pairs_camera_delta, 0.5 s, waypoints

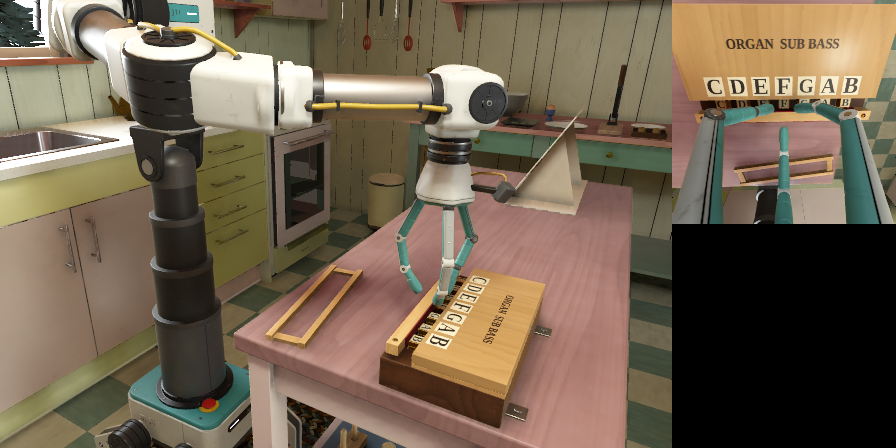R 151 102 746, -3 94 33, -87 14 -47, 37, tips 0 -24 199, 21 12 199, -22 13 200. Base. Camera 438, 1 -94 -35

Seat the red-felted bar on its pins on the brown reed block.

position x=-16 y=-1 z=+9 rotation rx=-0.3 ry=+0.1 rz=+0.3 grip=-1 thumb thumb_x=+0 thumb_y=+0 thumb_z=+0 index index_x=+0 index_y=+0 index_z=+0 middle middle_x=+0 middle_y=+0 middle_z=+0 | base forward=+0 left=+1 turn_left=+0.0
